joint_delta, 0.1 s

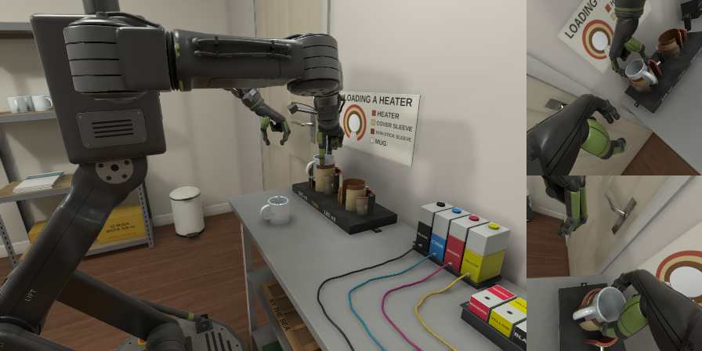R joints 88 6 -107 63 91 -37 11, 582 90 132, -2 3 -100, 65 76 1, 60, tips 15 9 124, 24 84 126, 6 83 125, -10 43 56, -22 42 51. L joints 108 62 -123 121 53 -49 57, 471 243 172, 3 8 -100, -96 29 0, 35, tips 15 -22 124, 24 -72 125, 6 -72 125, -10 -40 66, -21 -39 59. Torso joints 386. Base. Camera 100 -707 394, 30 90 -32, 94 -33 -5

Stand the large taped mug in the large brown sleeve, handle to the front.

R501500501501501499500485t501520498i499489499m500491498r500500500l500500500 L498525494479623606224498t500499500i500502500m500501500r500500500l501500500 B500500500
